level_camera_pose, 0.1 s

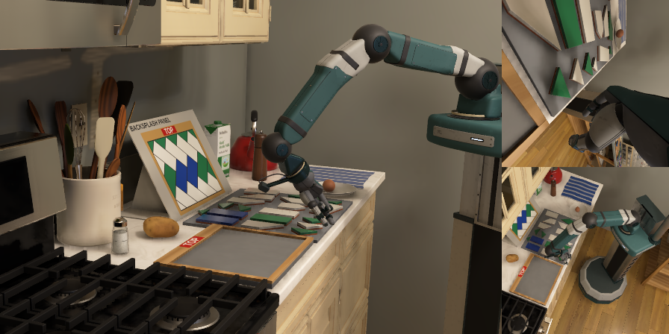R 211 482 1693, 51 77 -39, 39 20 90, 27, tips 16 17 125, 15 75 125, 6 44 74. Base. Camera 540, 1 20 98, 100 -3 0
R553620673551577461539520590027t500500500i500500500m500500500 B500500500

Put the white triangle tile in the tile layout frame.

R546623685547579460558507581027t500499500
